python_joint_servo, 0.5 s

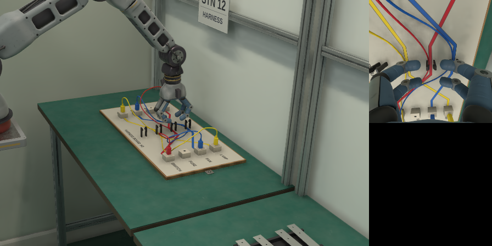R joints -2 55 84 0 38 3, 908 19 57, 5 0 -100, 100 -1 5, 33, tips 18 -24 131, 18 24 131, -18 25 130, -18 -24 130. Torso joints 473. Base. Camera 54 -1577 817, 45 80 -39, 88 -48 4
arm.servo_j([-0.031, 0.955, 1.471, -0.004, 0.667, 0.047])
arm.gripper.move(0.033)
arm.move_thumb(0.018, -0.024, 0.131)
arm.move_index(0.018, 0.024, 0.131)
arm.move_middle(-0.018, 0.025, 0.130)
arm.move_ring(-0.018, -0.024, 0.130)
torso.move(0.473)
base.move(0.000, 0.000, 0.000)

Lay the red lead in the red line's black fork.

arm.servo_j([0.020, 0.729, 1.623, 0.004, 0.748, -0.010])
arm.move_index(0.018, 0.025, 0.130)
arm.move_ring(-0.018, -0.025, 0.130)
